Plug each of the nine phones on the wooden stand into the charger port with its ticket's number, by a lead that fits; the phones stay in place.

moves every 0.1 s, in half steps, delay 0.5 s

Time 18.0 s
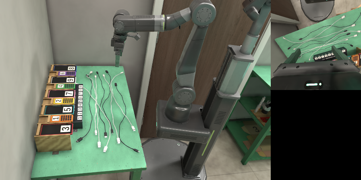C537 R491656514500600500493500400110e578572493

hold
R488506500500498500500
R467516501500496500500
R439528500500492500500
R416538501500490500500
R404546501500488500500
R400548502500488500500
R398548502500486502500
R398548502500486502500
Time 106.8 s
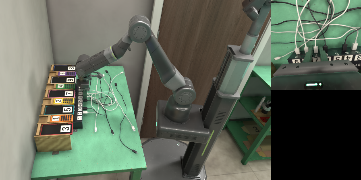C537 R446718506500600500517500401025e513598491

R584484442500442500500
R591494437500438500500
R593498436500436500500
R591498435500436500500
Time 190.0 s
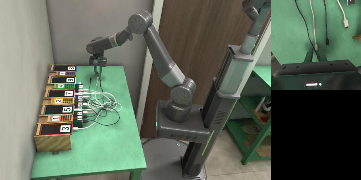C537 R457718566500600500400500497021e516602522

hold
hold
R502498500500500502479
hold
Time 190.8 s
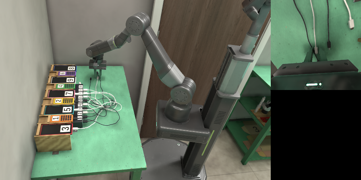C537 R457724565500600500400500495021e513604523

hold
hold
R502472498500494500500
R501444496500484500500
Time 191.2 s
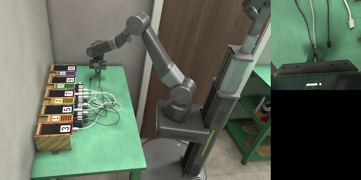C537 R457724565500600500400500495010e513604523

R502422489500464500500
R503416485500446500500
R502416481500438500500
R501422477500436500500
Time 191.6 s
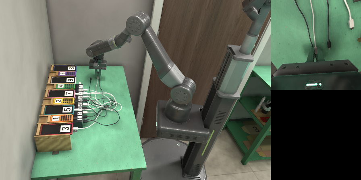C537 R457723565500600500400500495010e513604523

R499436465500434500500
R496450452500434500500
R491468436500436500500
R487482427500436500500
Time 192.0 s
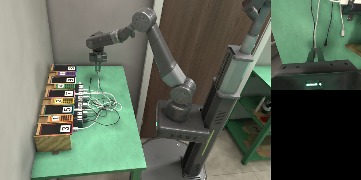C537 R457707563500600500407500465010e520597520

R486494419500434500500
R484500413500434500500
R484500411500436500500
R484502413500438500500
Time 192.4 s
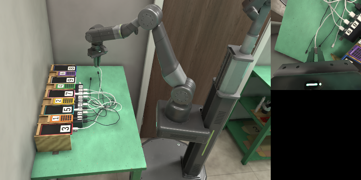C537 R456694555500600500435500424010e526591514

R476506423500446500500
R465512440500456500500
R454522463498476500500
R451526479
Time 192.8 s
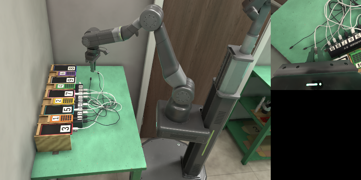C537 R452693537500600500479500402010e527589506

R459518490
R470508494
R485502497
hold
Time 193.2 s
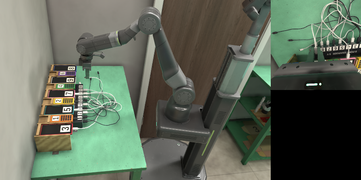C537 R446695522500600500516500401010e524590498

hold
hold
hold
R502498502
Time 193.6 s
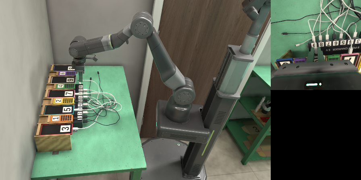C537 R437699520500600500517500401010e516596498

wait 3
R494500499500498500500
R485500497500498502500
R483500495
R485498495500500502500
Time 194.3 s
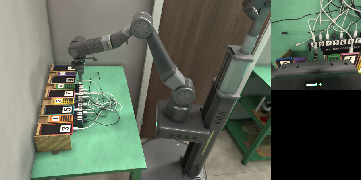C537 R437699520500600500517500401010e516596498

R483498497501500504500
R483498497
R483498497
R483498497499500506500
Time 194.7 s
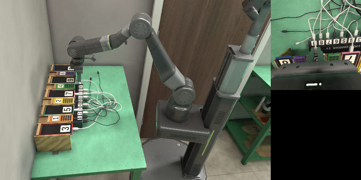C537 R435699519499600500517500402010e515597498

hold
hold
R494498499501500504500
R500498500500500502511
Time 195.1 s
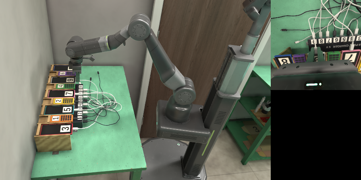C537 R434699519501600500518500402010e513598497

R502498500
hold
hold
hold
hold
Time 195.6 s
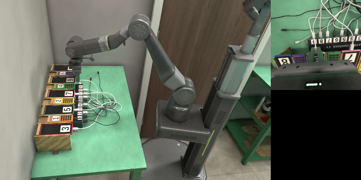C537 R434699519501600500518500402010e513598497

hold
hold
hold
R513480505500504500500
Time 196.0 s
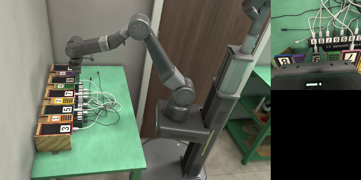C537 R434699519500600500518500402021e513598497

R528462515500510500500
R548468543500528500500
R562488573500548500500
R565498589500560500500
R560500592500562500500
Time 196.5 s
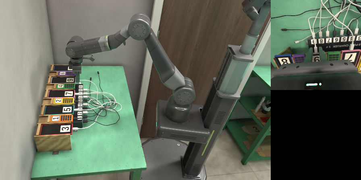C537 R434699519500600500518500402021e514598497

R543506599500562498500
R527510605500560500500
R514516607502560500500
R508518609502560500500
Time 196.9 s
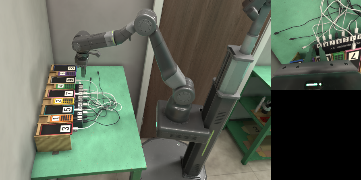C537 R443694528500600500497500400021e521592501

R504532601500560500500
R508546590500560500500
R510566571502560500500
R513578553502554500500
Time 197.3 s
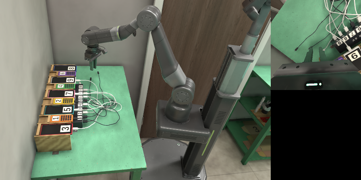C537 R452695550500600499452499412021e524592511

R511568533502540500500
R508548519502524502500
R506524507500512502500
hold
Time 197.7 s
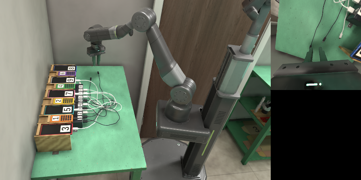C537 R453702572500600499418500443021e519599523

hold
hold
hold
hold
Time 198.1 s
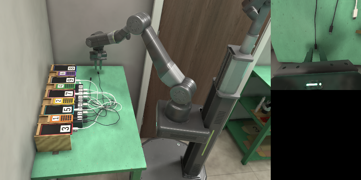C537 R455717581500600500404500471021e514607530

hold
R499496496
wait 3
R502510498
R502524498
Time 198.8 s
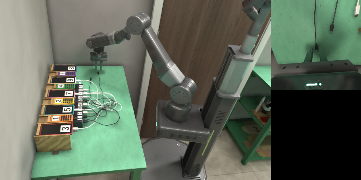C537 R456718581500600500404500473021e514607531

R500528498
R500524498502502500500
R500512498
hold
R502498500
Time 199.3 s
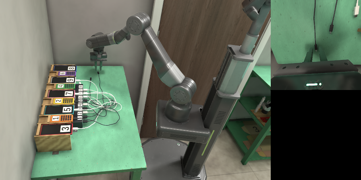C537 R455718581500600500404500473021e513607531

R502498500500500500479
hold
hold
hold
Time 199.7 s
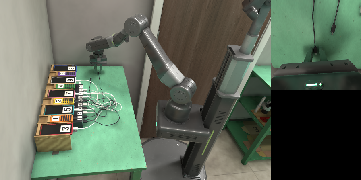C537 R455724581500600501404500474021e511610532

hold
hold
hold
hold
R503472495500496500500
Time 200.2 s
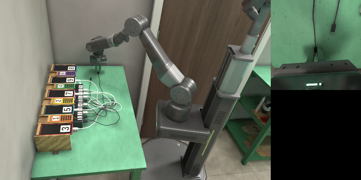C537 R455724581500600500404500474010e511610532

R502442491500490500500
R505412483500472500500
R506396470500452500500
R507394452500442500500
R508408431500438500500
R510440408500436498500
R511468392500438498500
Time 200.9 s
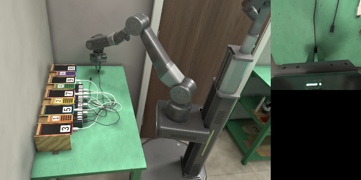C537 R455718580500600500405500470010e514607530

R509488382500442500500
R510496378498444500500
R512500377498444500500
R510500378500442500500
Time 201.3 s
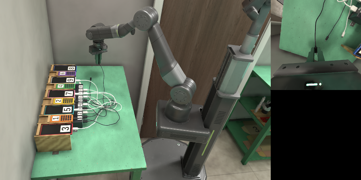C537 R456697571500600501424500435010e523595521

R510500380500444498500
R507500382498446498500
R492504402498456500500
R475508426498470500500
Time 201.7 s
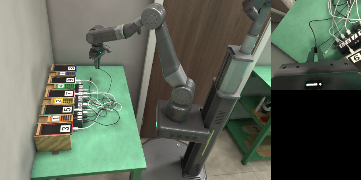C537 R458693546500600501461501408010e530588508

R458514453500484500500
R445516470
R441516479
R443516483
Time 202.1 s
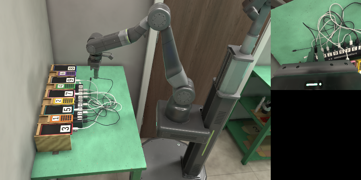C537 R460693519500600501503501400010e534584496

R456510486
R470504492
R485500497
hold
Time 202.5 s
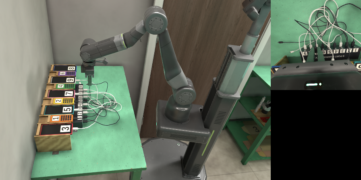C537 R451696507501600501518501402010e528587492

hold
hold
hold
hold
